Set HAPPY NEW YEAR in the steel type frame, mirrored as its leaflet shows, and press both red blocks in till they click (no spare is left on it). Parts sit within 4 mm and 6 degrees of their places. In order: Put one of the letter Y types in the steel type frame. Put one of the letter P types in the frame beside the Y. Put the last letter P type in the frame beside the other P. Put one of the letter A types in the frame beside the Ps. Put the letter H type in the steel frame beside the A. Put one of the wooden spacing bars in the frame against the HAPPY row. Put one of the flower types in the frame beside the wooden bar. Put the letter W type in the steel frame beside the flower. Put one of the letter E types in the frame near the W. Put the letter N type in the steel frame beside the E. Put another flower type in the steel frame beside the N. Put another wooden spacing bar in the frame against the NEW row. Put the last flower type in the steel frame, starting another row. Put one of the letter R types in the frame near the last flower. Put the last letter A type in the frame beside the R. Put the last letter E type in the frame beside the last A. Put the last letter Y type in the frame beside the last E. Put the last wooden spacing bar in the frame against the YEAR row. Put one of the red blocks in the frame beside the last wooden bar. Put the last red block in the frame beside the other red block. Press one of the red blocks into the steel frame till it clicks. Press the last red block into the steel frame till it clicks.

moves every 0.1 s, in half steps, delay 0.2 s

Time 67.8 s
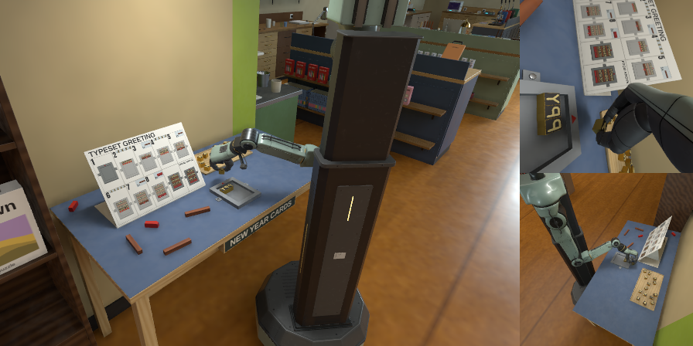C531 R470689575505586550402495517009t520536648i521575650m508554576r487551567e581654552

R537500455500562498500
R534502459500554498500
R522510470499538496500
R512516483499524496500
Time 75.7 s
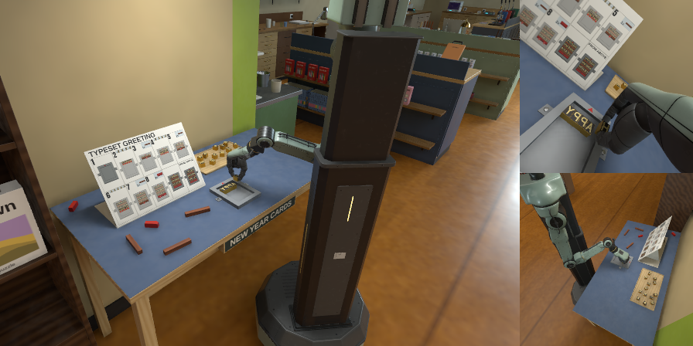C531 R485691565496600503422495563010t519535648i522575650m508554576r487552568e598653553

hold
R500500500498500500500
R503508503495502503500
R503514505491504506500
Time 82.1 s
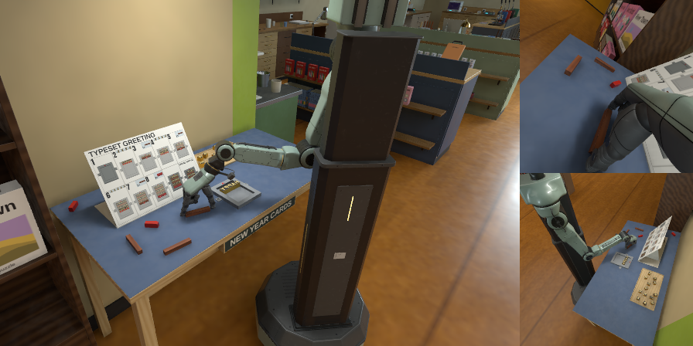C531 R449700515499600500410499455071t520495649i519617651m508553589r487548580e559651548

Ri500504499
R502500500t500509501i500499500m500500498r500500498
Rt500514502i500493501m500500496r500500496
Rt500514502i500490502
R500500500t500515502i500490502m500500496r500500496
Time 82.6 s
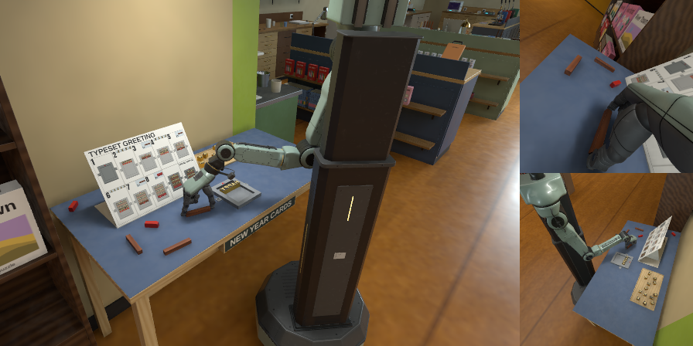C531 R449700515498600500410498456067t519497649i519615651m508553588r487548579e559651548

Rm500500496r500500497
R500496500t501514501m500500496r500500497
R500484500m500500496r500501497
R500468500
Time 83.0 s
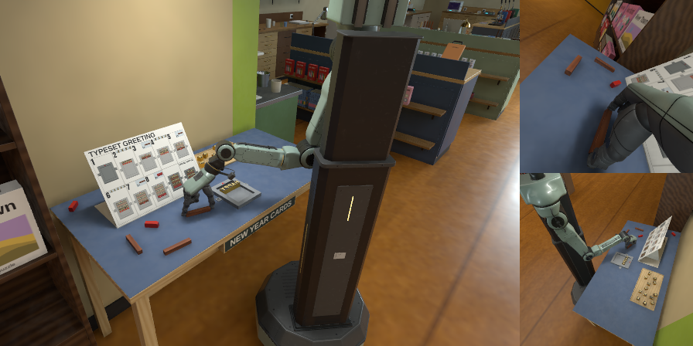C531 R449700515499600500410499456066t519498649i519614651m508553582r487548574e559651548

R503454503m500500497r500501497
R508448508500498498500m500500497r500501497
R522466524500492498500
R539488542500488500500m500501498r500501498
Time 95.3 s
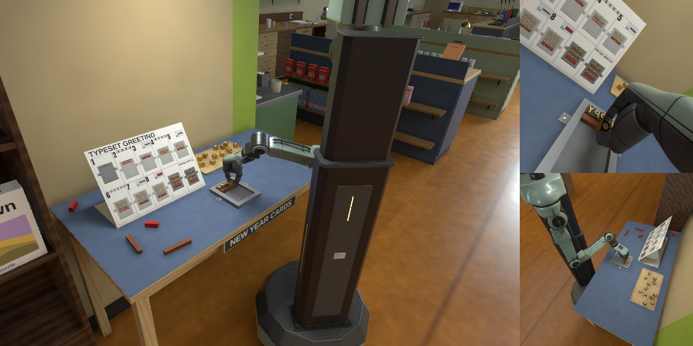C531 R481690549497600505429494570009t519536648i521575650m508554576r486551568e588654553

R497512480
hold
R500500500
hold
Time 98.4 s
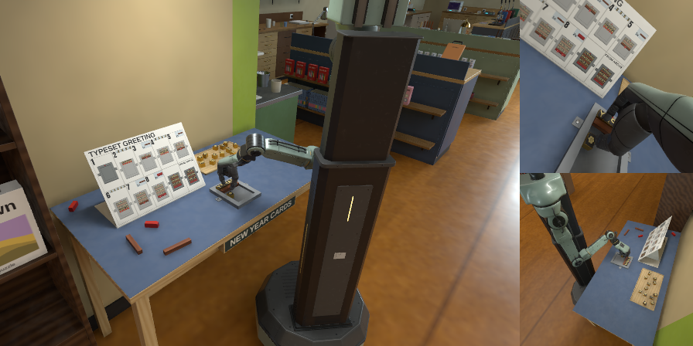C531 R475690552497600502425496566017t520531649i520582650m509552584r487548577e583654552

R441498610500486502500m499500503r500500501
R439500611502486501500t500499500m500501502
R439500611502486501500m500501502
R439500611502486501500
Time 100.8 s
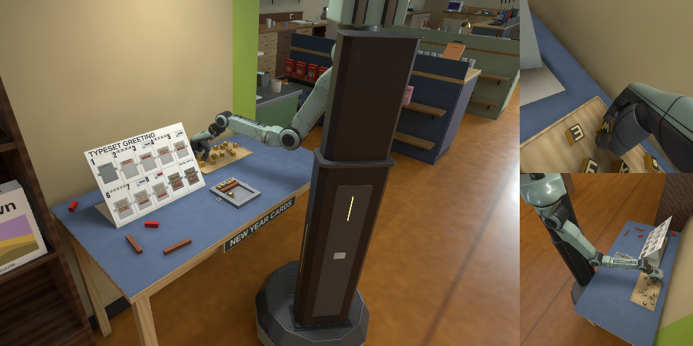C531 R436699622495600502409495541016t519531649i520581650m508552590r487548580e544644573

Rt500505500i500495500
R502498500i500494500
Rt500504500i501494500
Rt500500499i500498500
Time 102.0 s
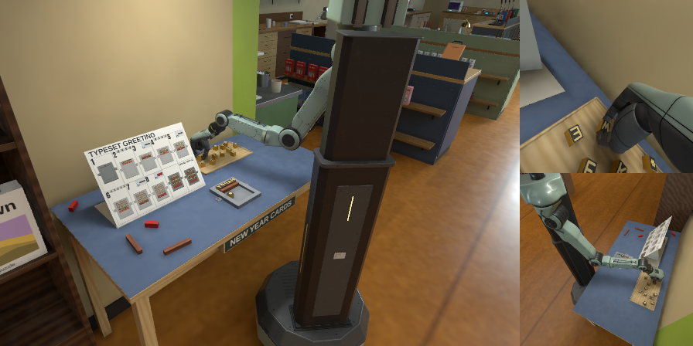C531 R436696622495600502409494541008t519536648i521575650m508552583r487548574e545644573

R512470489500482500500m500500496r500501497
R520490481500468500500
R530498470500452500500t502513497m500501497r500501497
R539500464498440499500
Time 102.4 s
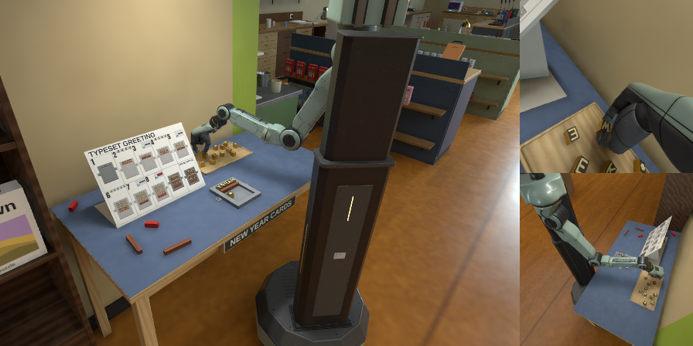C531 R438690620494600502404494528008t519536648i521575650m508552578r486550570e547645573

R542500460498436499500
R543500457498434500500m500501499r500502498
R543500457498432500500
R543500457500430498500
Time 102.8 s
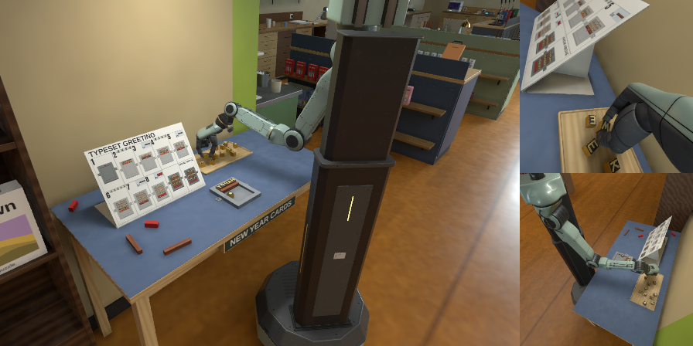C531 R447690611494600500402494481009t520536648i521575650m508553577r486551568e550646575

R544500459500430498500
R543500457498432499500
R542500458497432497500
R542500458497432497500
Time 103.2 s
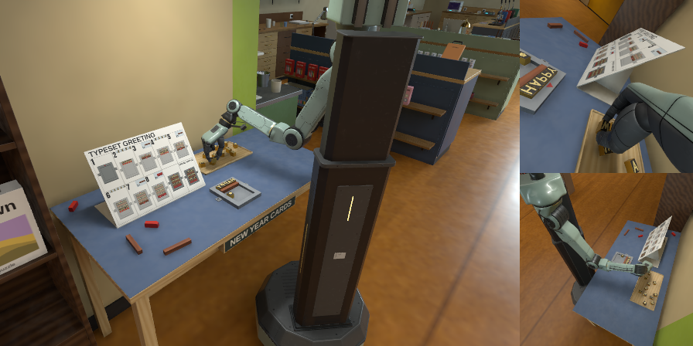C531 R457690601495600498425495434009t520536648i521575650m508554576r486552567e549645577

R540502460498436499500
R533508466500446498500
R525526474499460496500
R516544482499472496500
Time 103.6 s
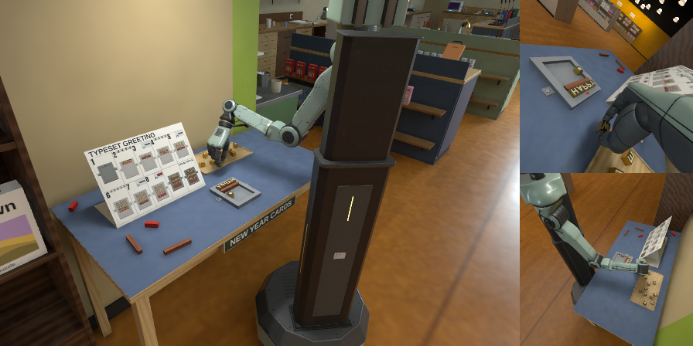C531 R466691592497600496464495407009t520536648i521575650m508554576r486552567e545643578

R508544492500486498500
R504534499
R502518500
hold
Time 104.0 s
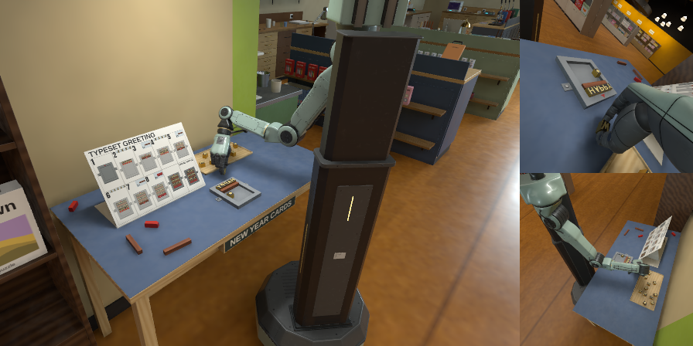C531 R468700590499600495476495403009t520536648i521575650m508554576r486552567e544642578

R500498500
hold
Rt502510497i501490497
R500500500t500503499i500497499
R500502500t500499500i500501500
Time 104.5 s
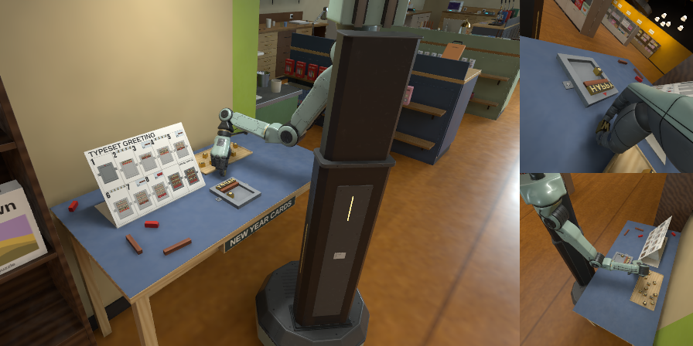C531 R468700590499600495476495403009t520536648i521575650m508554576r486552567e544642578

hold
Rt500499500i500501500
Rt500499500
R500498500t500497500i500503500
R500484500t500496500i500504500
R500468500t500497500m500500501r500499501
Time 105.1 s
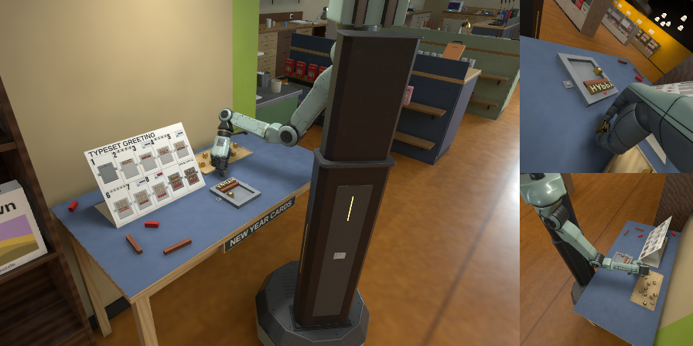C531 R468701590499600495476495403013t520533648i521577650m508554576r486552567e544642578

R502456500498502500500t500499500i499502500m500499506r500498506
R502454500498506500500m500498509
R500472500500518500500m500499509r500499506
R500490500500532498500m500498505r500499506
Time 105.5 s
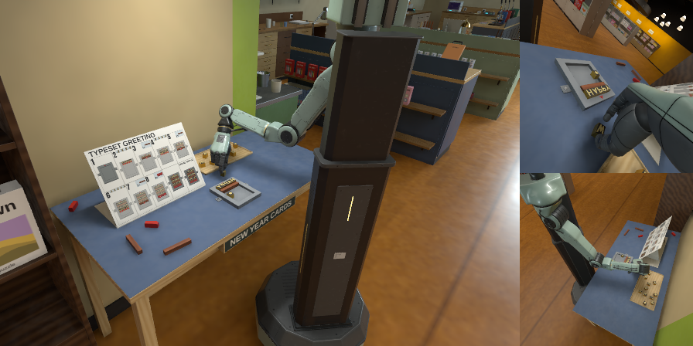C531 R468693590498600495474494404017t519530648i520581650m508553580r487550570e544643578

R502500500500548498500m500500503r500499506
R502500500500560500500m500500503r500499505
R502500500500568502500
R502500500500570502500m499501502
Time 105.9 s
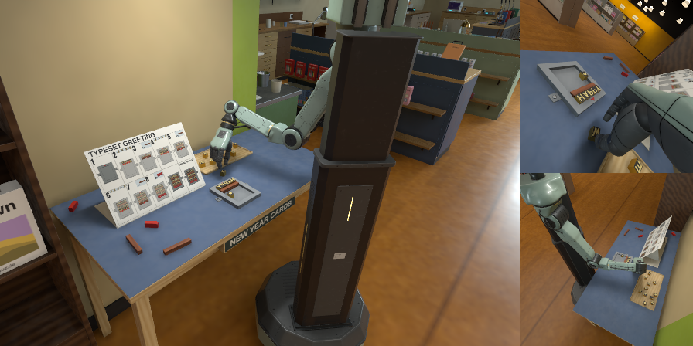C531 R468691590498600496447495415017t519530648i520581650m508551587r487549578e553647573

R501502498500570502500
R500502498500570500500
R500500498500570500500
R502500500502570501500
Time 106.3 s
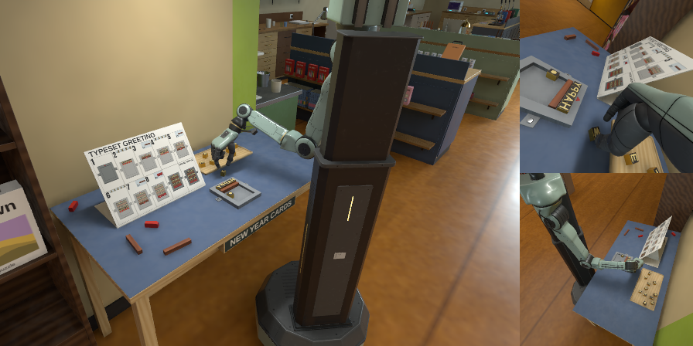C531 R468691590496600497411495454017t519530648i520582650m508552589r487549580e567652563

R502500500502564501500
R500500498502560501500
R500500498502558500500
R500502500502556500500
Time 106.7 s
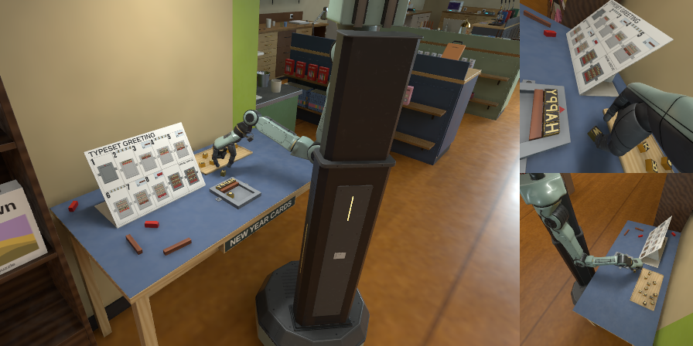C531 R468690590495600499400495504017t519530648i520582650m508552589r487549580e577654556

R500502500502556501500
R500500498502556501500
R500500498500556500500
R500500498500558500500
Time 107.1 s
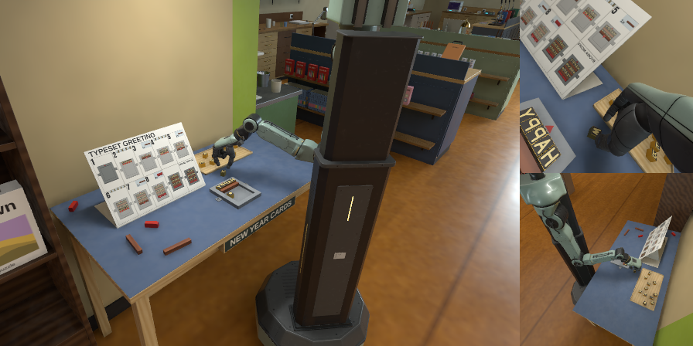C531 R468691590495600502411495546017t519530648i520582650m508552589r487549580e580654553

R498500500500560498500
R498500500500564498500
R500500498500568498500
R500502498501568498500
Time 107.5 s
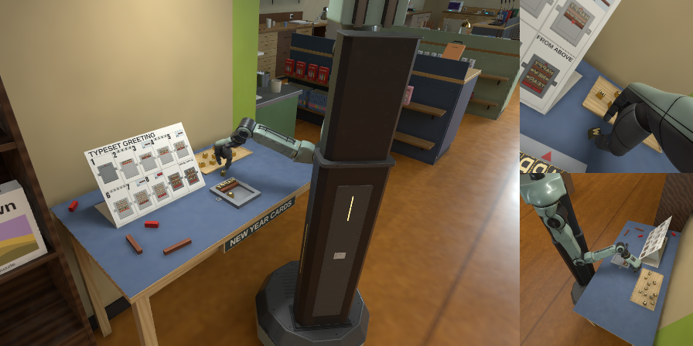C531 R468690590497600503441496580017t519530648i520582650m508552589r487549580e573654554

R500502500501568498500
R500502500500566498500
R500504498498560499500
R500510498499546496500
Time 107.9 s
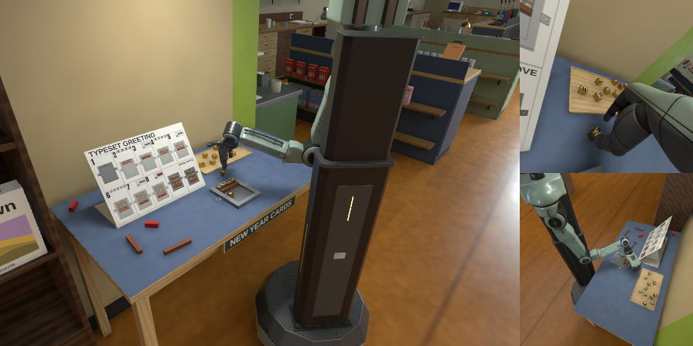C531 R468691590498600505489495599017t519530648i520582650m508552589r487549580e560651553

R500520500499530496500
R500522500500518498500
hold
R500502500
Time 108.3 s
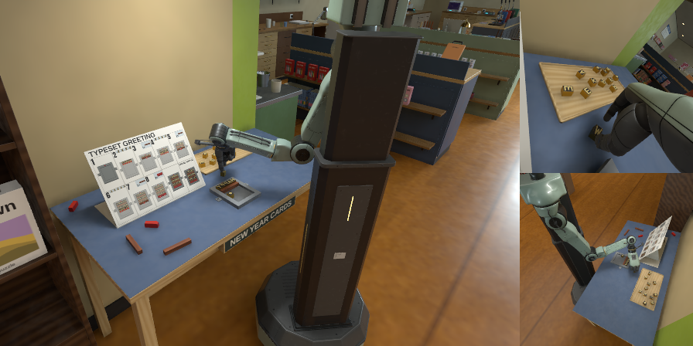C531 R468694590500600505520495598017t519530648i520582650m508552589r487549580e551649553

hold
hold
R498516500498502500500
R498530500498504500500
R500528502500504500500
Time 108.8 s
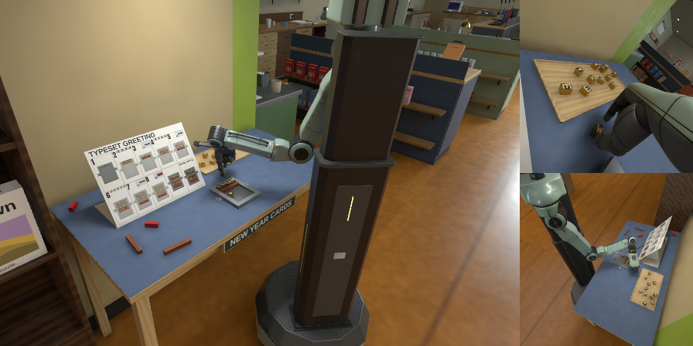C531 R468695590501600505522495597017t519530648i520582650m508552589r487549580e551649553

R500518500
R500508500
hold
hold
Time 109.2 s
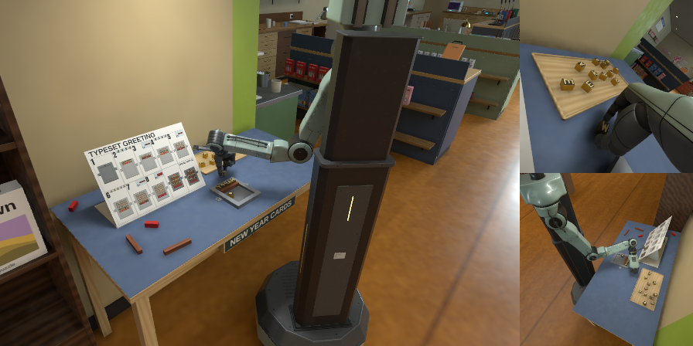C531 R468700590501600504524496597017t519530648i520582650m508552589r487549580e550648553

R500500498t500503500i500496500
Rt500504500i501495500
Rt500504500i501495500
Rt500504500i501495500
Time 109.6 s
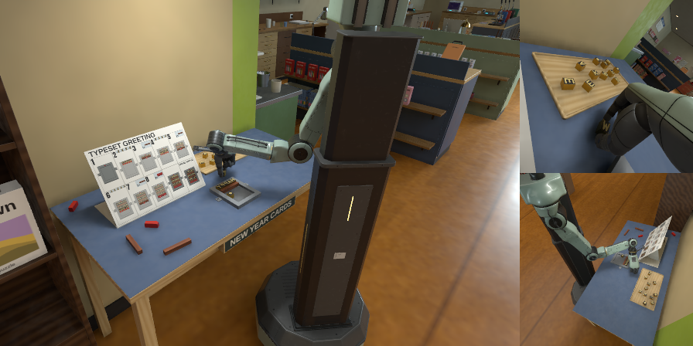C531 R468701590501600504524496597014t520533648i520579650m508552589r487549580e550648553

Rt500503500i500495500
Rt500499500i500498499
Rt500504499i500494498m500500499r500500499
Rt501510497i502489496m501500496r500500496
Rt501515496i502487496
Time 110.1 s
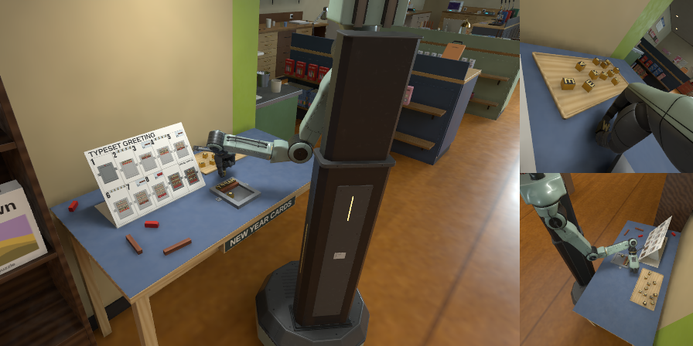C531 R468700590501600504524496597011t520534649i521576650m508552590r487549580e550648553

R500496500m500500496r500500496
R500480500m500500496r500500497
R500464500m500500496r500500497
R503454495500496500500m500500496r500500497
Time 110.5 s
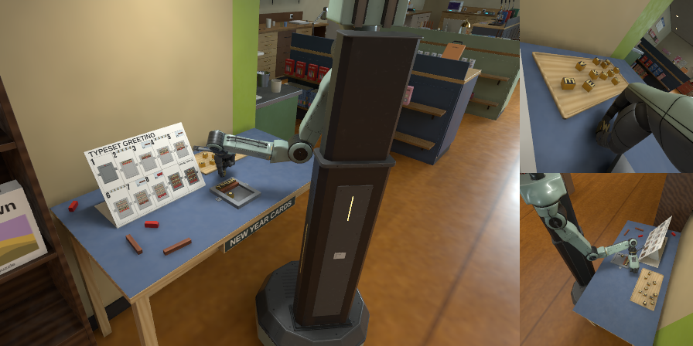C531 R468700590501600504524496597009t519535648i521574650m508552585r487549575e550648553

R506452488500492500500m500500496r500501497
R513468468500480500500
R518488446500464500500t502513497m500500497r500501497
R529500423500446500500
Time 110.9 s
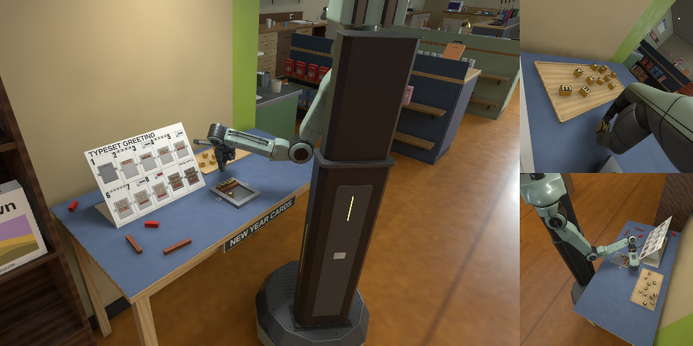C531 R469690588500600504519496598009t519535648i521574650m508553580r487549571e553649552

R538500405500434500500m500501497r500501497
R540500396500428500500
R540500396500426500500
R535500404498432500500
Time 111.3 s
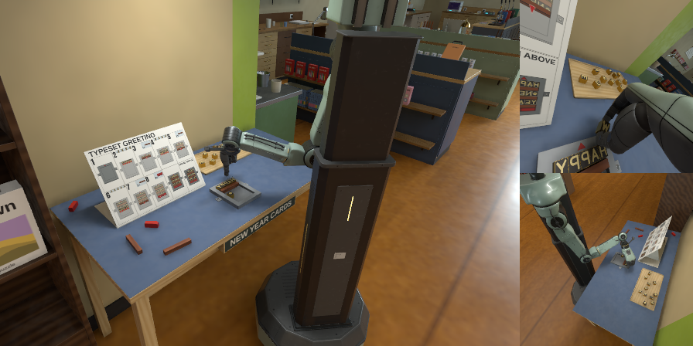C531 R475689570499600505476495597009t519535648i521574650m508553576r487551568e573654550

R530502417498442500500
R521510442498458500500
R512518464498474499500
R506514482
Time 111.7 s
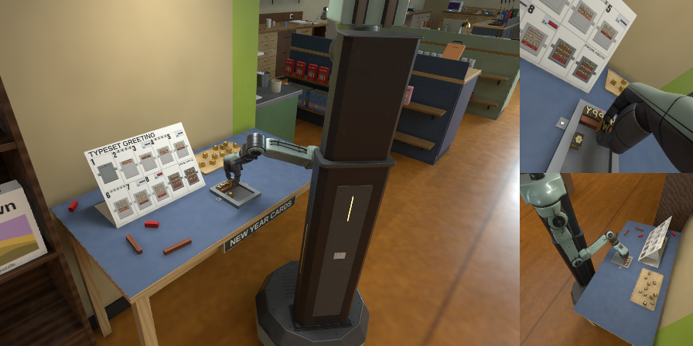C531 R483690550497600504434494575009t520535648i521574650m508554576r487551567e589654554

R501504496498498500500
hold
R500500502498500500500
hold
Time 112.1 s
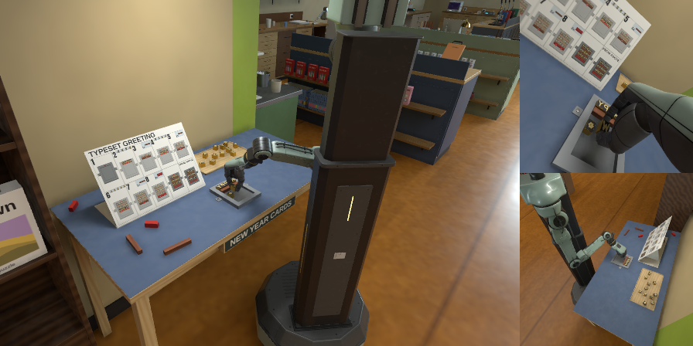C531 R484692547497600503428495570009t520535648i521574650m508554576r487551567e590654554

hold
R500508500
R500518500
R502528500500502500500
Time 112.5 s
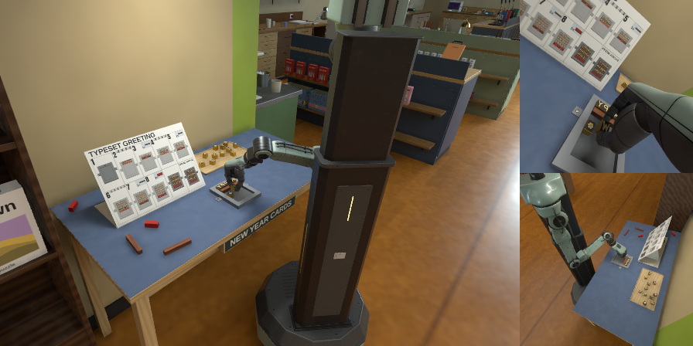C531 R484692547496600503428496570009t520535648i521574650m508554576r487551567e591654554

R502532500
R500520498
R497508497
R495500495
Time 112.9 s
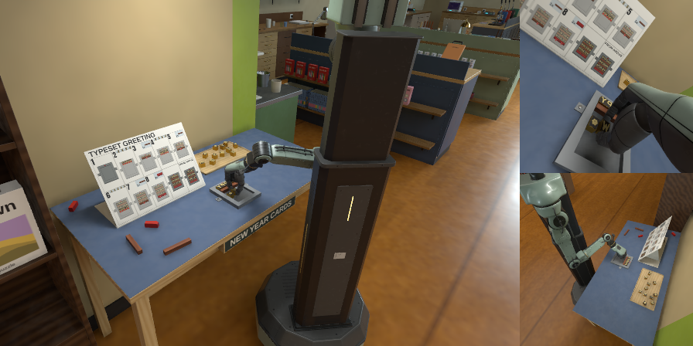C531 R484698547497600503429496570009t520535648i521574650m508554576r487551567e591654555

hold
hold
R500500500
hold
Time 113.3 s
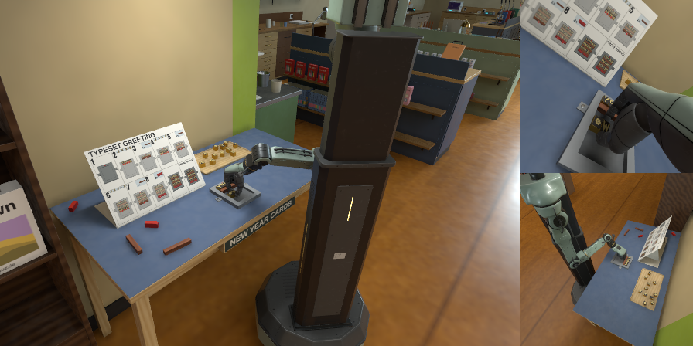C531 R483699546497600503429496570009t519535648i521574650m508554576r487551567e591654554

hold
Rt502510497i501491498r500501500
R500502500t500504499i500497499
Rt500499500i500500499r500499500
Ri500500499r500499500
Rt500499500i500501500
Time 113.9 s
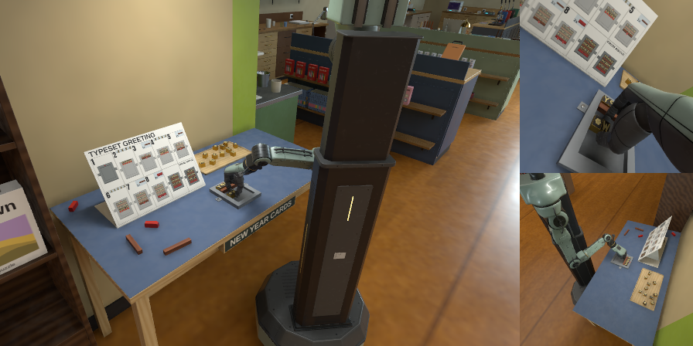C531 R483699546496600503429496570010t519535648i521576650m508554576r487552567e591654554

R500496500t500499500
R500482500t500497500i500503500
R498466500
R496460509500504500500m500500501r500500501
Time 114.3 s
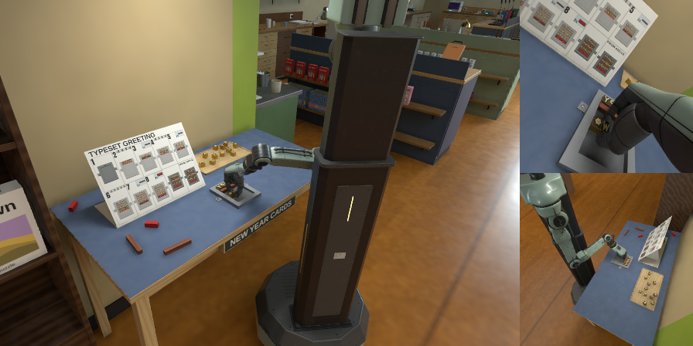C531 R483698546497600503429496570013t519533648i521577650m508554576r487551567e590654554

R492466520498510500500i499502500m500499507r500499506
R480480548495524505500m500498509r500499508
R468494575492538510500m500499509
R459500600491548514500i500501500m500500506r500499506
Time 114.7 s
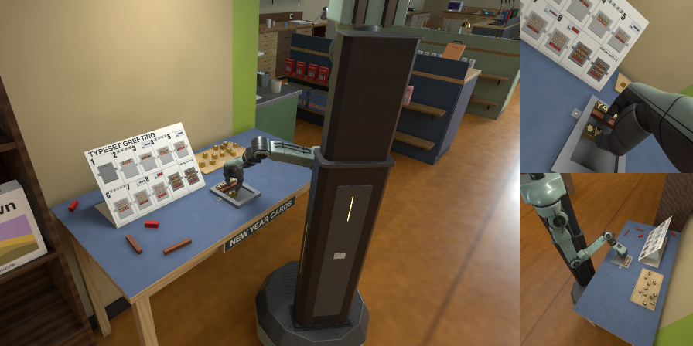C531 R482691550495600502433496574016t519531648i520580649m508553580r487550571e587654553

R451500618490558519500m499501504
R449500625493562522500r500499503
R447502625497564523500m500501502
R449502625501564522500r500500501
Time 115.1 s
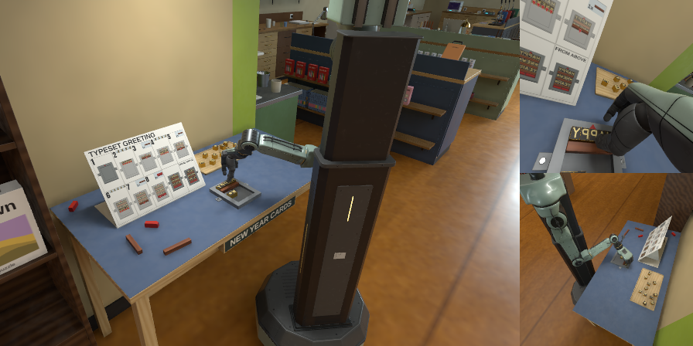C531 R471690573483599497467497595017t519531648i520582649m508552588r487548578e577654552

R448500623503562522500
R452500612505556519500m500500501
R458504594506550517500
R470512566505536513500
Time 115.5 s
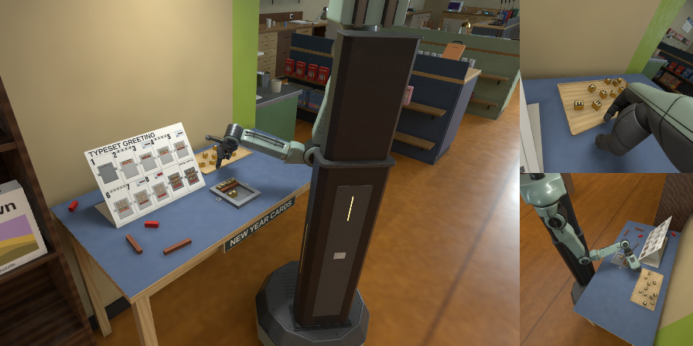C531 R459691600468595507514497599017t519531648i520582649m508553589r487548579e560651555

R482518539504522507500
R494514518
R499504504502502501500
hold
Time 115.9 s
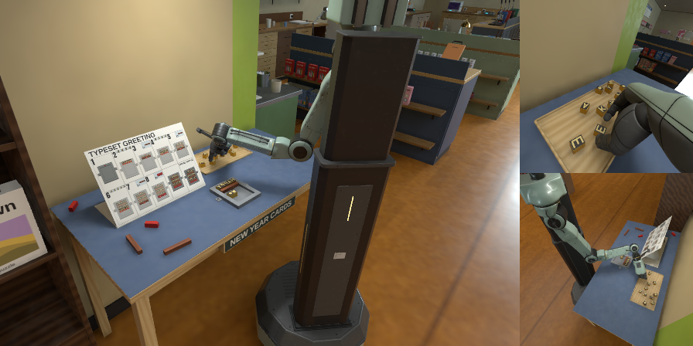C531 R454693614464592518537497593017t519531648i520582649m508553590r487548580e551648558

R500500498
R500502498t500501500i499500500
R498514500502502500500t500503500i500497500
R498526500502504501500
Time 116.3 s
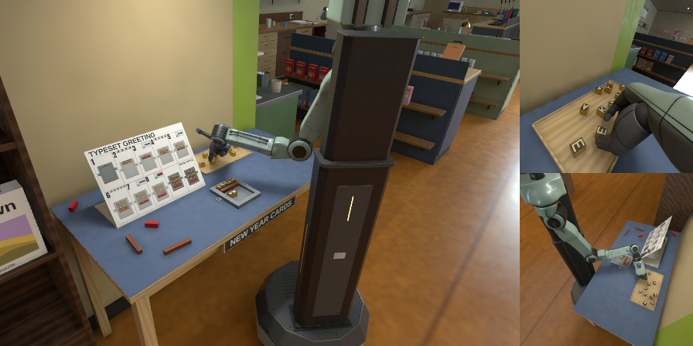C531 R454694614464591518537496593017t519531648i520582649m508553590r487548580e551649558

R498524500500504502500
R500516500t500502500m500500499
R500508500t501506499i501495499m500500497r500500498
Rt500500501i500499500m499500500r500500501
